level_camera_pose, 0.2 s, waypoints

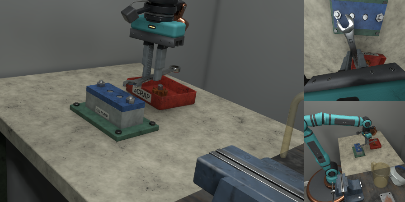R 28 242 818, 0 100 0, -84 0 54, 18. Camera 339, 4 35 94, 99 -11 0
R507560454500600500416500554018

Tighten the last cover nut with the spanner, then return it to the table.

R506565454500600500410500543000
